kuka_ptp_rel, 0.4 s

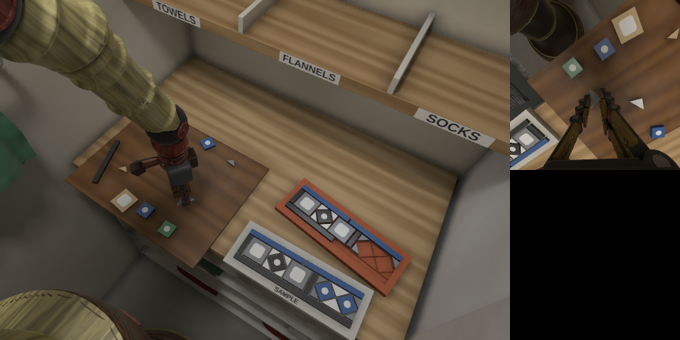R joints -8 13 42 101 3 24 41, 492 73 65, 0 2 -100, 57 82 1, 19. Torso joints 263. Base. Camera 193 -290 845, 49 27 -83, 52 -85 3

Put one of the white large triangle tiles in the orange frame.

PTP_REL {A1 12.57, A2 2.70, A3 -1.33, A4 -3.46, A5 -0.27, A6 2.53, A7 2.46}
GRIP(16.1)
